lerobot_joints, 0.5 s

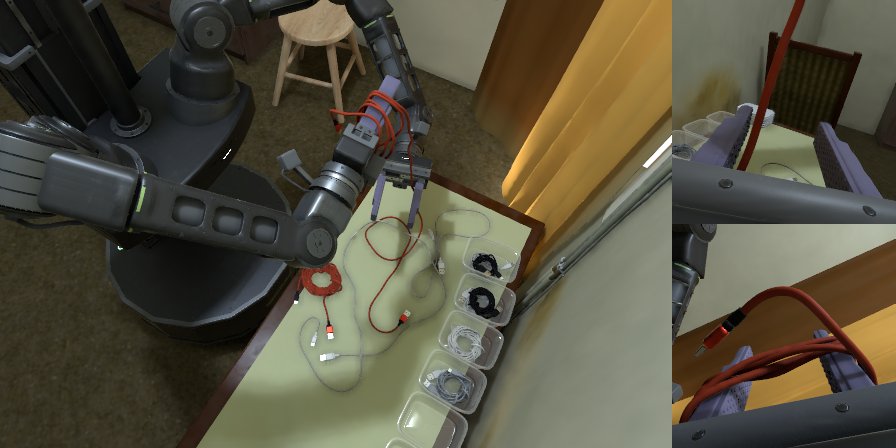R joints 5 36 18 97 76 71 -29, 516 120 508, -7 99 14, 18 -12 98, 59. L joints 56 66 42 94 39 54 42, 574 92 237, 29 -96 0, -96 -29 0, 62. Torso joints 370. Camera 719 -361 1045, -25 41 -87, 86 52 0
{"right_j1.pos": 4.8, "right_j2.pos": 36.4, "right_j3.pos": 17.9, "right_j4.pos": 97.2, "right_j5.pos": 76.5, "right_j6.pos": 70.8, "right_j7.pos": -28.5, "right_grip.pos": 54, "left_j1.pos": 55.8, "left_j2.pos": 65.9, "left_j3.pos": 42.3, "left_j4.pos": 93.6, "left_j5.pos": 39.2, "left_j6.pos": 54.0, "left_j7.pos": 42.4, "left_grip.pos": 56, "t1.pos": 370.0}

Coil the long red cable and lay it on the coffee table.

{"right_j1.pos": 4.8, "right_j2.pos": 36.4, "right_j3.pos": 17.9, "right_j4.pos": 97.1, "right_j5.pos": 76.4, "right_j6.pos": 70.8, "right_j7.pos": -28.5, "right_grip.pos": 54, "left_j1.pos": 55.8, "left_j2.pos": 67.1, "left_j3.pos": 41.1, "left_j4.pos": 92.2, "left_j5.pos": 38.4, "left_j6.pos": 54.9, "left_j7.pos": 41.9, "left_grip.pos": 56, "t1.pos": 370.0}
